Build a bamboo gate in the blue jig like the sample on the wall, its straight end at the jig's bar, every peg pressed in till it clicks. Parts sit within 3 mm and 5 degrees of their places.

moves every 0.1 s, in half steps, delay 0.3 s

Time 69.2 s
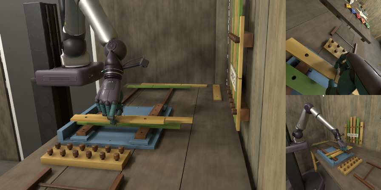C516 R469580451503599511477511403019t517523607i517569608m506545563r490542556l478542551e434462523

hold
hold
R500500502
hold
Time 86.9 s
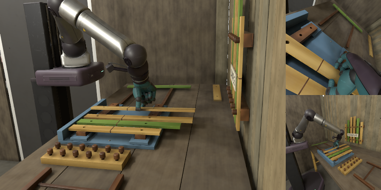C516 R489584489497599488525512596019t517523607i518570608m506545563r490542556l478542551e423483504

hold
hold
hold
hold
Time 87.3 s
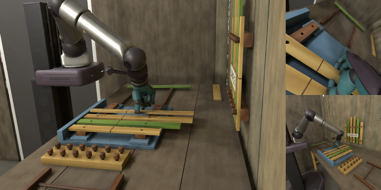C516 R488587489496599487525513596019t517523607i518570608m506545563r490542556l478542551e423484504

R498500502t501505498i501494498
Rt500501500i500499500
Rt500498500i500502500
hold
hold
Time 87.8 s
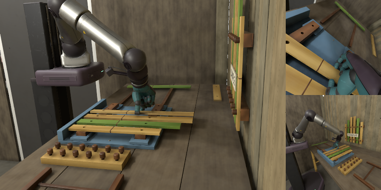C516 R488588489496599487525513596019t517523607i518570607m506545563r490542556l478542551e423484503

Rm500500501
R500490502m500499505r500498503l500499501
R500476502i499500500m500498507r500498506l501498505
R500454504m500498508r500499505l500498504
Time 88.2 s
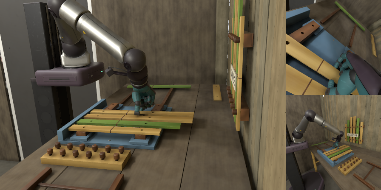C516 R488588489496599487525513596022t517521607i518571608m506545563r490542556l478542551e423484503

R501436508m500500506r500500503l501499506
R503430525m500501504r500500502l500499504
R508440549r500500502l501499504
R511460576502500500500r500500502l500500502
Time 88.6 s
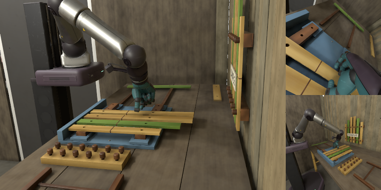C516 R488584489496599487525513596021t517521607i517571607m506543571r490541561l478540555e423482504

R517478599m500500501r500500502
R521490617504500498500r500500502
R523496630504500498500r500500502
R524498638504500498500
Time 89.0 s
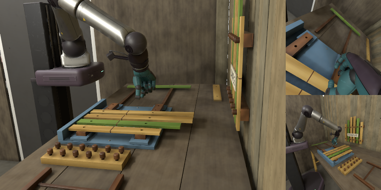C516 R490575496496599487525513596021t517521607i517571607m506544573r490541563l479539559e421475509

R526498642504500498500
R526498642504500498500
R525498644504500498500
R526498642504500498500
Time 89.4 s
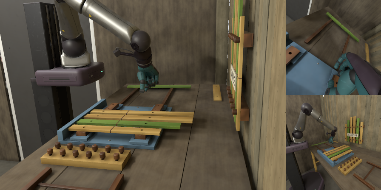C516 R494574519497599489525511596021t517521607i517571607m506544574r490540566l478539559e423469514

R525498644504500498500
R524498642504500498500
R524498642506500497500
R526498642
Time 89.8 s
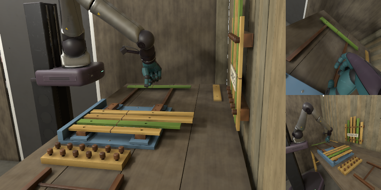C516 R499574543497600491525509596021t517521607i517571607m506544574r490540566l478539559e428465519

R526498642
R526498642504500498500
R524500642504500498500
R524500640506500497500
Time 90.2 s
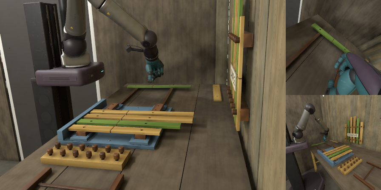C516 R504574567498600494525507597021t517521607i517571607m506544574r490540566l478539559e436463524

R524498642
R523498634
R522498621504500498500
R518506601
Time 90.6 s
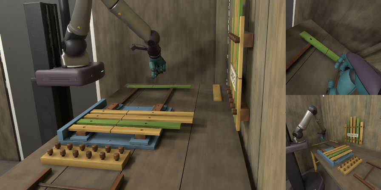C516 R508574588498600495525505597021t517521607i517571607m506544574r490540566l478539559e448462531

R513522580504500498500
R508536555
R504546533
R503544512
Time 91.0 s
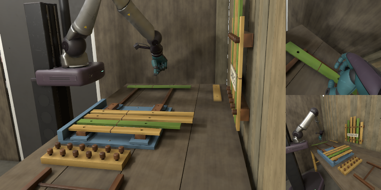C516 R512575611499600498525503597021t517521607i517571607m506544574r490540566l478539559e459463541

R498532504
R498518500
hold
hold
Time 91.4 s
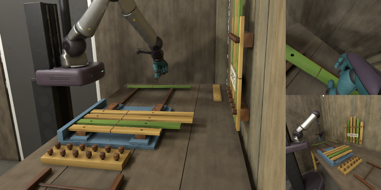C516 R513581617499600498525502597021t517521607i517571607m506544574r490540566l478539559e466468544

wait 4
R496500496
hold
hold
hold
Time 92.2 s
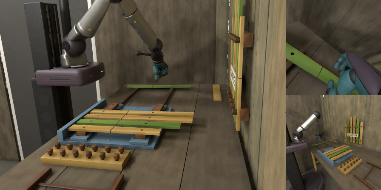C516 R513584617499600499525502597021t517521607i517571607m506544574r490540566l478539559e468470544

hold
R498512500t499495500i499506500
R498524500
R500538500
R500542500
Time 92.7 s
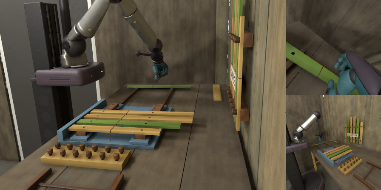C516 R513584616499600499525501597021t517521607i517571607m506544574r490540566l478539559e468470543

R498536500
R498526500
hold
hold
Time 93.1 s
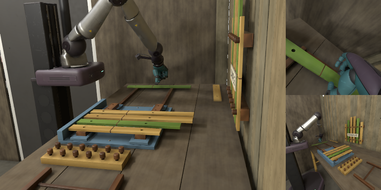C516 R513589616499600499525502597029t516516607i516577608m506544574r490540566l478539559e471474543

R498500498
hold
hold
Rt500505500i500495500
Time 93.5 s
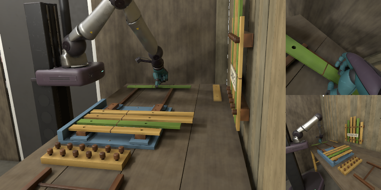C516 R513593617499600499525502597029t516516607i516577608m506544574r490540566l478539559e473476543

hold
Ri501495500
Rt501503500i501495500
Ri501495500
Ri500495500
Rt500499499i500499499
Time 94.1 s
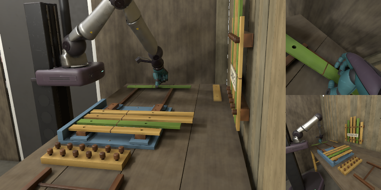C516 R513593616499600499525502597023t516520607i516573608m506544574r490540566l478539559e473476543

Rt500504498i501495498m500500498r500500498l501500499
Rt500509497i501491496m500500497r500500497l501500497
Ri501491497m500500497
R498498500t501511497i502488496m500500497r500500497
R498494500t501512496i502487495m500500497r500500497l500500498
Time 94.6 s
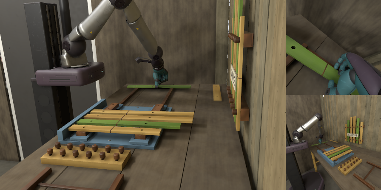C516 R513593616499600499525502597020t517522606i517569607m506544574r490541565l479539559e473476543

R498490500m500500497l500500498
R498484500m500500497r500500497l500501498
R498474500m500500497l501501498
R498464500m500500497r500501497l500501498
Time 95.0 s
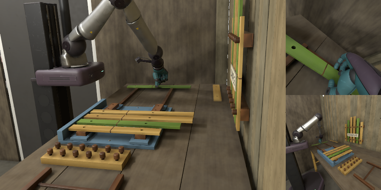C516 R513593616499600499525502597019t517522607i517569608m506544570r490540562l479539556e472476543

R498454498
R497448494m500500497l500500498
R494448485m500501498r499501498l500501498
R491456471
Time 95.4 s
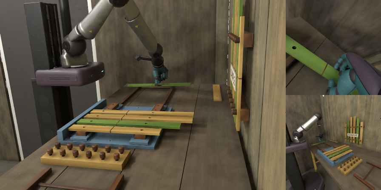C516 R513589617500600499525501597019t517523607i517569608m506544566r491541559l479540553e471473543

R489468456
R486482446
R484492434
R481496423498500500500e460494463
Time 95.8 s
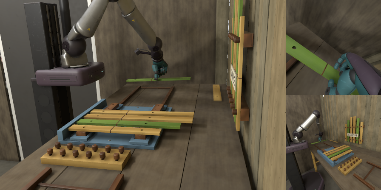C516 R513581614500600499525502597019t517523607i517569608m506545563r490542556l478541551e465468542

R478498409e452492460
R476498397496500502500e447494458
R473500384e439498451
R471500372496500502500
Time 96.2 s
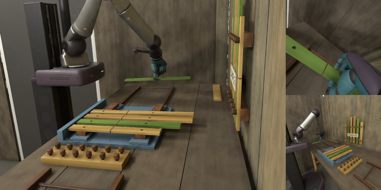C516 R511579604500600498525502597019t517523607i517569608m506545563r490542556l478542551e458467535

R469498366496500502500
R468498361496500502500
R468498361496500502500
R466500359496500502500
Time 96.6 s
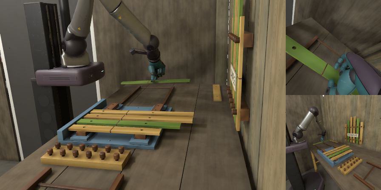C516 R507579588499600497525503597019t517523607i517569608m506545563r490542556l478542551e448466527

R468500359496500502500
R468500361496500502500
R468498361496500502500
R468498363496500502500
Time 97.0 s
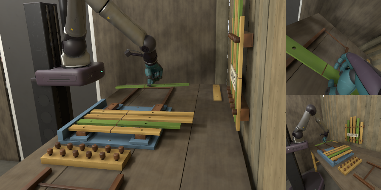C516 R502579565499600495525505597019t517523607i517569608m506545563r490542556l478542551e436466520

R467498365496500502500
R470500374496500502500
R473498384496500502500t499512496m500500499r500501500
R476500398496500502500
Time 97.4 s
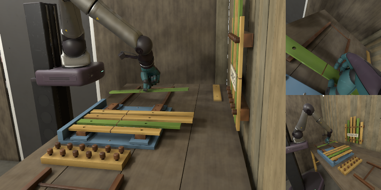C516 R497579541498600493525507596019t517523607i517569608m506545563r490542556l478542551e427468515

R478498411
R483498425
R485500440498500502500
R487504452
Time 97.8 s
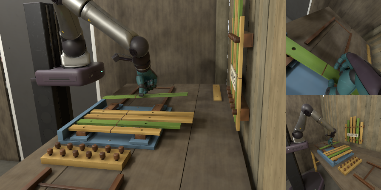C516 R492579518498600491525509596019t517523607i517569608m506545563r490542556l478542551e422472511

R490510465
R494520479498500500500
R495524489
R498520498
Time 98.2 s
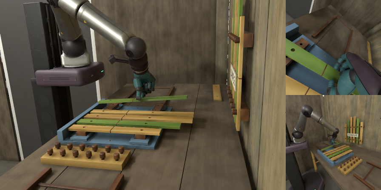C516 R490579507497599490525510596019t516523607i517569608m506545562r490543556l478542551e420474509

R498512500
R498506502
hold
hold
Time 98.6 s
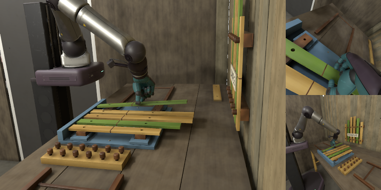C516 R489583503497599489525511596019t516523607i517569608m506545562r490543556l478542551e421477507

hold
hold
hold
R500498502
R500498504
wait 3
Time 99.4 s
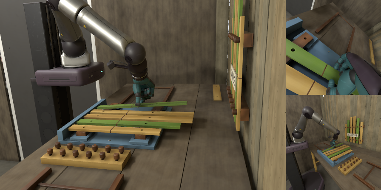C516 R489584503497599489525511596019t516523607i517569608m506545562r490543556l478542551e421477507

hold
R498500502500500502500
R498500504498500504500
R495502505497500506500
R493504507497500510500
R493504507497500510500
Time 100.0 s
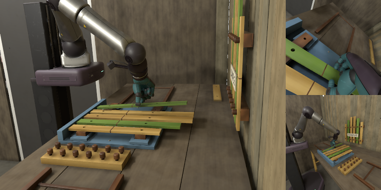C516 R489584504497599489525511596019t516523607i517569608m506545562r490543556l478542551e421477507

R493504505497502510500
R494506503
R496510504498500504500
R498512502
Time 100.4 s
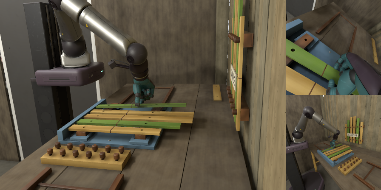C516 R488585504492599488525514596019t516523607i517569608m506545562r490543556l478542551e423477508

R500512502
hold
hold
hold
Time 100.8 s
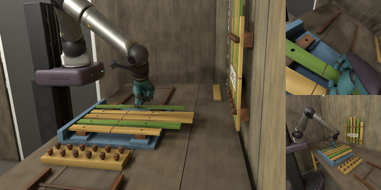C516 R487586504489599487525516596019t516523607i517569608m506545562r490543556l478542551e425477508

R498502502t500506497i501494498
Rt500501500i500499500
Rt500498500i500502500
Rt500497500i500503500
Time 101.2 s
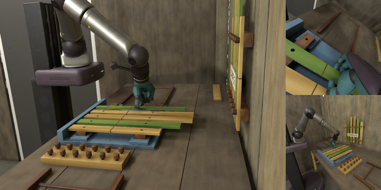C516 R487587504489598486524516596019t516522608i517569608m506545562r490543556l478542551e425477508

hold
Rt500500499m500499503r500499502l500499501
R500490502m500499507r500497503l501497503
R500476502t500502499m500499509r500498506l501498505
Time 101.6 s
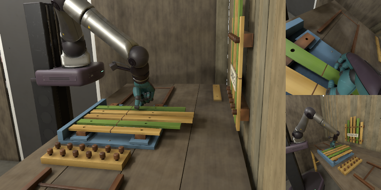C516 R487588504489598487524516596021t516521608i517570608m506545562r490543556l478542551e425478508

R502458502500502500500r500499504l500499503
R503440506500504500500m500500505r500500503l500500502
R516434516500508500500r500500502l500500502
R533444528502516500500m500500502r500500502
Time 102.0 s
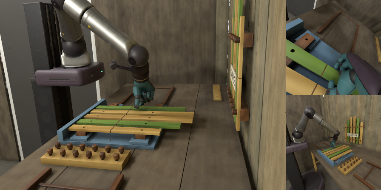C516 R487586505489598486524516596022t516521607i517572608m506543569r490540559l479539554e425477508

R553462544502524498500r500500502
R570478556502532496500r500500502l501500502
R581490566502536496500r500500502
R590496575504542496500r500500502
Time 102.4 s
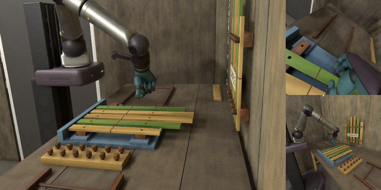C516 R489578506489598487527516595021t516522606i517572608m506543573r490540563l478539556e424471512

R597498580505544495500l500500501
R599498582503546494500
R601498582503546494500
R601498582501548494500
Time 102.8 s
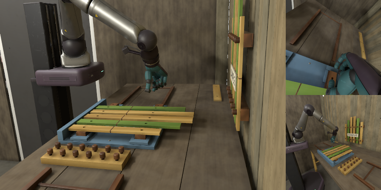C516 R503574517488599491547514587020t516522606i517572608m506543574r490540565l479539559e430469515

R601498582501548492500
R601498582501548492500
R601498582501546492500
R601498582501546492500
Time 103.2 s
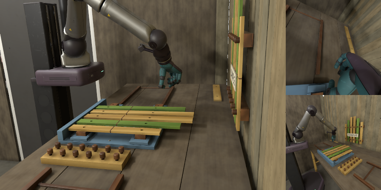C516 R520574530488599496569511572020t516522606i517572608m506543574r490540566l479539559e439468520

R601498582499546494500
R601498582499548494500
R601498582499548492500
R601498582499548492500
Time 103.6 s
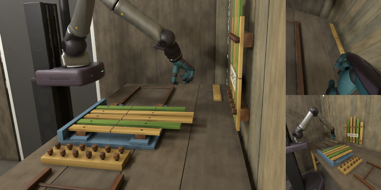C516 R537574544491600500586508550020t516522606i517572608m506543574r490540566l479539559e451466529

R601498582499548494500
R601496582497546494500
R599496582497546494500
R597494580495546493500
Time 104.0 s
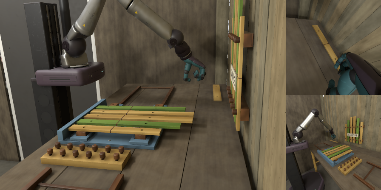C516 R555574558494600502597505525020t516522606i517572608m506543574r490540566l479539559e464465546

R592498575495542493500
R585502566495538493500
R568518554497530494500
R550540538496522496500
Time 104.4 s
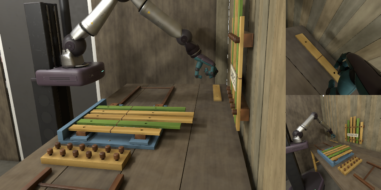C516 R572575572497600502600503498020t516522606i517572608m506543574r490540566l479539559e476468573

R532556522498514498500
R517558510
R508548503
R502532498
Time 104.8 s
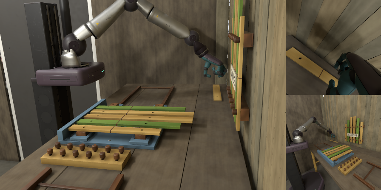C516 R584576581500600501598501480020t516522606i517572608m506543574r490540566l479539559e483478593

R498518498
R498506498
hold
hold
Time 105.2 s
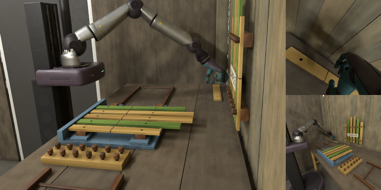C516 R587586583500600500597500476020t516522606i517572608m506543574r490540566l479539559e486485597

hold
hold
hold
R496498498
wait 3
R498508498t500496500i499506500
R498518498t500495500
R500532498t500495500
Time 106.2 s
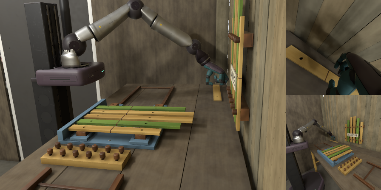C516 R587587583500600500597500476020t516522606i517572608m506543574r490540566l479539559e487486596

R500538500
R498536500
R498528500
R498522498
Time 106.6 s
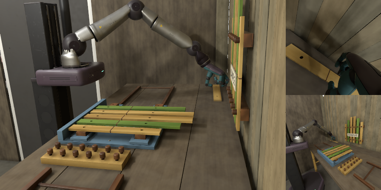C516 R587590583500600500597500476028t516517606i516577608m506543574r490540566l479539559e487487596

R498514498
hold
hold
hold
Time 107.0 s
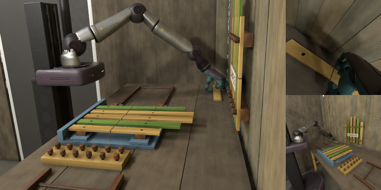C516 R587596583500600500597500476029t516517607i516577608m506543574r490540566l479539559e489491597

R498500500t500505500i500495500
R498502500
Ri501495500
Rt501503500i501495500
